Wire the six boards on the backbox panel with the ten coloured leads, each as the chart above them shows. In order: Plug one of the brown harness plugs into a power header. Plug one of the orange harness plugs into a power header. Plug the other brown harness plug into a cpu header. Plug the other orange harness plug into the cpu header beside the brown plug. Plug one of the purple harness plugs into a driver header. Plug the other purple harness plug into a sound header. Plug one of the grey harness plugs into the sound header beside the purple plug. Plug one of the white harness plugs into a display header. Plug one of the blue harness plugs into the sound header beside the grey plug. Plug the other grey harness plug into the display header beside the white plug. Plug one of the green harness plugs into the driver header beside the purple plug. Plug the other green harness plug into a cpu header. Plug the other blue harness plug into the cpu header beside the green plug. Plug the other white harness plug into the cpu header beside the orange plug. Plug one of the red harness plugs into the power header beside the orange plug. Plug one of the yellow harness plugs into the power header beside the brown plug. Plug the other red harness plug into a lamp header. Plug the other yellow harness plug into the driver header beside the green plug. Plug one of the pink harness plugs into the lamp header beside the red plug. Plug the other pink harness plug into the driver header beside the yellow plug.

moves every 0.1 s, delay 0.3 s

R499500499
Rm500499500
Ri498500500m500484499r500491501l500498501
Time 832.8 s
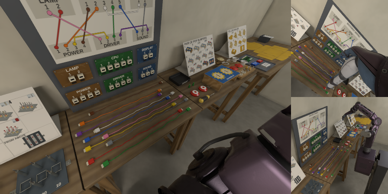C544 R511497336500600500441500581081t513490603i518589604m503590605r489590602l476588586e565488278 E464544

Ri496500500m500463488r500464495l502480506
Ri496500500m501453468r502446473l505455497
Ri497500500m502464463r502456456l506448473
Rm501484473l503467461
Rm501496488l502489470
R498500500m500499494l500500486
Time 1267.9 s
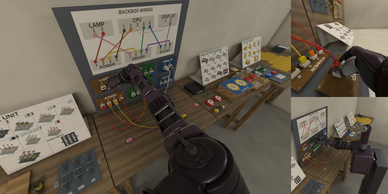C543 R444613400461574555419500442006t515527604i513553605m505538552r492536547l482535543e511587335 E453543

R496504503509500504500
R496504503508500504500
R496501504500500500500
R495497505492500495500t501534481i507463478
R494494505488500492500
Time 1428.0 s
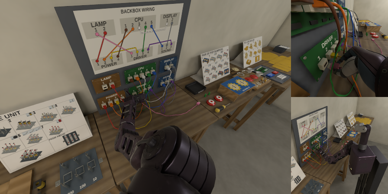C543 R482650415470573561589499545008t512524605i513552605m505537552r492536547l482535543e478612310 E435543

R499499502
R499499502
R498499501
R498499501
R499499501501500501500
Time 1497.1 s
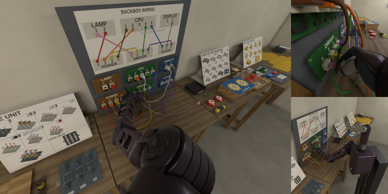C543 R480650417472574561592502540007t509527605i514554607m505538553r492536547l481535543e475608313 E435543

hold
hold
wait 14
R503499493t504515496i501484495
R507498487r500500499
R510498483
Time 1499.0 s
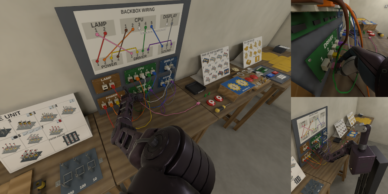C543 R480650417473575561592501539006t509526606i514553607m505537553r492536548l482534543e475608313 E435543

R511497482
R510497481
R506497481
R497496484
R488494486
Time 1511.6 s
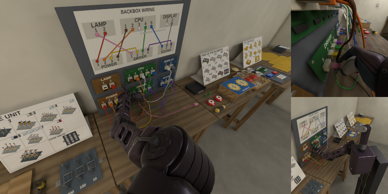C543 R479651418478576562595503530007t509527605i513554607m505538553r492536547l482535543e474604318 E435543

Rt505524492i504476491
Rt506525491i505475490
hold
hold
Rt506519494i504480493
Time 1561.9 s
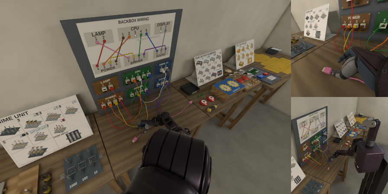C543 R487678359448568448428498570017t513519605i513560606m505537563r492534556l482533550e533614311 E435543

hold
R495502495501500501500
R490506490
R486511486501500502500
R485514485502500502500
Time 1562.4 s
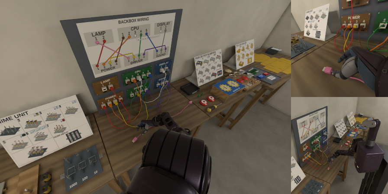C543 R487678359448568449428498570017t513519605i513560606m505537563r492534556l482533550e533615310 E435543

R489515488
R494514493
R497511498
R499508500
R500504499
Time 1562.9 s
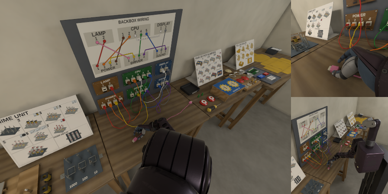C543 R481685353446568450429495570017t513519605i513560606m505537563r492534556l482533550e528618308 E435543

hold
hold
R499500499t499505500i500494500
R499500499
Rt499505500i500494500
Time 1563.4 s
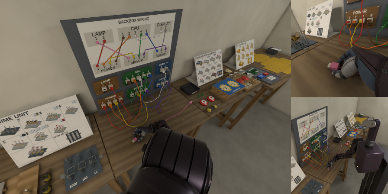C543 R481687353446568450428495570017t513519604i513560606m505537563r492534556l482533550e525618310 E435543

Rt499505500i501494500
Ri501494500
Rt499503499i501496499
Rt499509497i501490496m500500498r500500499l500500499
Rt500516495i502484494m500500497r500500497l501500498
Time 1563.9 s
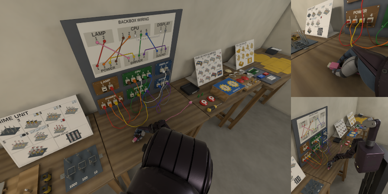C543 R481688353446568450428495570009t514523605i513553606m505537563r492534556l482533550e525618310 E435543

Rt499511497i501490497
Rt499509498i501493498m500500497l501500498
Rm500500497r500500498l500500498
Rr500500498l500500498
Rm500500497r500500498l500500498
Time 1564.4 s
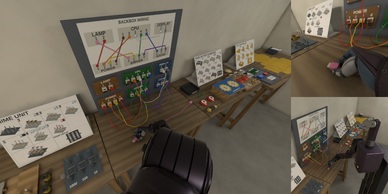C543 R481688353446568450428495570008t514524605i513552605m505537559r492534553l483533548e525618310 E435543

R499499499t500510497i502491497r500500498l500500498
R499496499t500511497i502490497m500500497r500500498
R500491499500501500500t500512496i502489496r500500498l500501498
R501483500500504500500m500500498r500501498
R502475500500507500500t501511497m500501498
R504470500500511500500
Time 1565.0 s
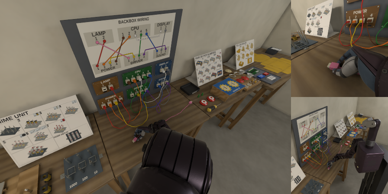C543 R481687353446568450429495570008t514524604i514552605m506537555r492533550l482533545e527618308 E435543

R506467502500515500500t502514496i502487495r499501499l500501499
R506467504500517500500t502517495i502485495e532494476
R504468506499518500500t502519493i503482493
R501471509499518500500t502521492i503480492r500501499
R498473514500519500500t502523491i503477490
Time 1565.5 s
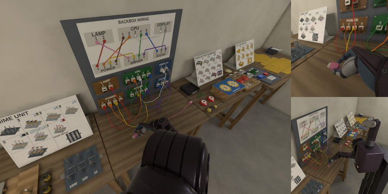C543 R483672355439569461443496582008t514524604i514551605m506538553r492535548l482535543e544618294 E435543

R494475518500519500500t502520493i501479491
R492476522500519500500t502512497i500486495r500501500
R491477523499519500500t502510497i498489496e491505500
R491478523499519500500t503510497i497488496e480514497
R491478523500519499500t503511497i499489496
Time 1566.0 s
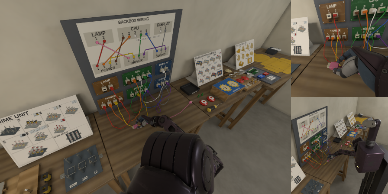C543 R483658363430569483474497596007t513525604i518552606m506538553r492536547l482535543e551614291 E435543

R491478524500519499500
R490478523500519499500t501514496i502487496
R488480521499519499500t501516495i502485495
R484482517499519499500t501519493i503482493
R479483513500519499500t502520492i504479491
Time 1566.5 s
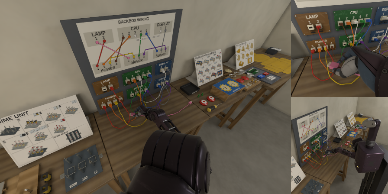C543 R478644378429570510512498599008t515524604i513552605m506538553r492536547l482535543e536623289 E435543

R472484509500519499500t501522491i504477490e450506502
R468486506500519498500t502523491i505476489e457501506
R468486505500519498500t501519493i504479491e462498509
R469487505500519499500t500512497i502486495e458496508
R469487505500519499500t499510497i502489496e450493505
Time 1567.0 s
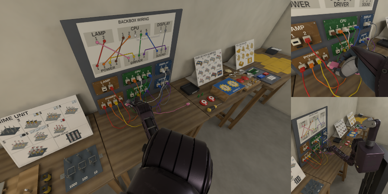C543 R468637385436571530542499591007t516526604i514552606m506538553r492536547l482535543e511628291 E435543

R468486505500518499500e446489504
R467485504500518499500t500512496i502488496e447484506
R468486505500518499500t500511497i501489496e452480508
R469487506500518499500e456476511
R471489507500516499500
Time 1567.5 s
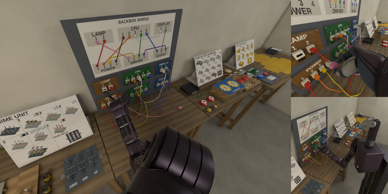C543 R452630389451572550570499571008t515525604i513552605m506538553r492536547l482535543e485623294 E435543

R476492509500512499500i502489497
R480496513500508499500
R486501515
R490503515
R493503511
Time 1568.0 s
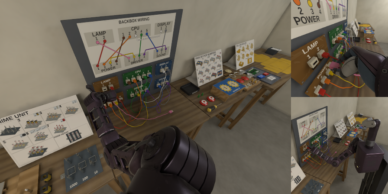C543 R438625394468573561587498549008t515524604i513552605m506538553r492536547l482535543e467610302 E435543

R496501506t501513496i502486495
R499500501t500511497i501488496
hold
R501499499
hold
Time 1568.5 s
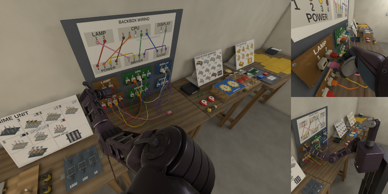C543 R433626400469573561588497547008t515525604i513552605m506538553r492536547l482535543e465605307 E435543

hold
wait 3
R501498498
hold
hold
hold
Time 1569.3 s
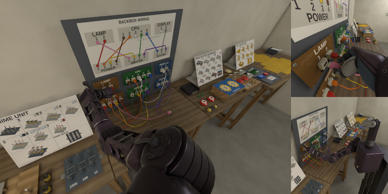C543 R433626401469573561588497548008t514524604i513552605m506538553r492536547l482535543e465605307 E435543

R498499500501500498500
R497499502502499496500
R497498503
R498498502
R499499501
R499500501
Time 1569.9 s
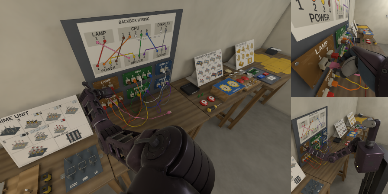C543 R432626402471573562587493548008t514524604i513552605m506538553r492536547l482535543e465604308 E435543

R499499501501500501500
R499499500502500501500
R499498501499500500500
R499498501496500499500t501513496i502486495
R499498501498500500500t502516495i503484494
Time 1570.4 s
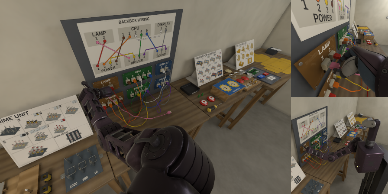C543 R431626403471572563587494548008t514525604i513552605m506538553r492536547l482535543e464603310 E435543

R499500501501500501500t502518494i503481493
Rt503520493i504479492
Rt503523491i504477490
Rt504524491i505476489
hold
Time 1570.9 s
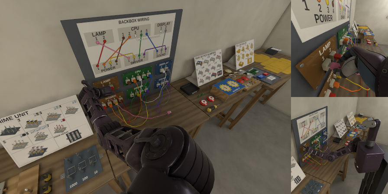C543 R431625404471573562588495548008t513525604i513552605m506538553r492536547l482535543e464601311 E435543

Rt504523491
hold
R499501500t505528488i506473486
R499503500503502502500t506535482i508466479
R498504501506503503500t505536481i508465478
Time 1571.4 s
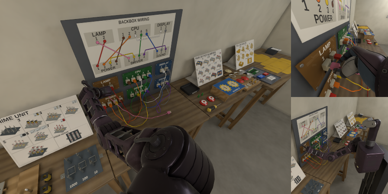C543 R431625404471573562587495548007t513525604i513552605m506538553r492536547l482535543e464601311 E435543

R497501502502502501500t506538479i509464477
R496498503496501499500
R496498504494501498500t507537480
R496498504495501498500t507536480
R496501503500501501500
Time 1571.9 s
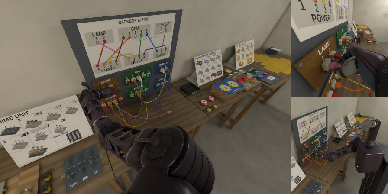C543 R430626404471571565589495545006t513526604i513552605m506538553r492536547l482535543e463600312 E435543

R497504503506501505500
R497506503509501506500
R496506503508500505500
R496501504500500500500
R496496505491500496500
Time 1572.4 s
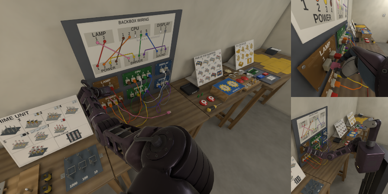C543 R430626405471570565590497543006t512527604i513553605m506538553r492536547l482535543e463600313 E435543

R496493506487500493500
R495494506488500493500
R496499504497500499500
R498504503508500505500
R498507502513500508500t509534481i509461476
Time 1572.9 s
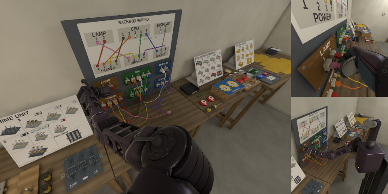C543 R430625406476578557590497543006t511527603i513553605m506538553r492536547l482535543e460593317 E435543

R497508502512500507500
R496504503503500502500
R496498505493500496500
R495494506487500493500
R495494506488500493500
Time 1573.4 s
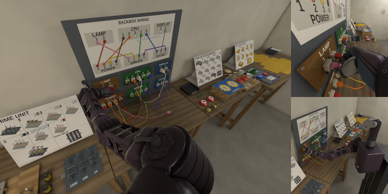C543 R430627405470567568591498542006t512527603i513553605m506538553r492536547l482535543e462599313 E435543

R496499505498499499500
R497504503507499504500t510534481
R497504503507500504500
R497503504503500502500
hold
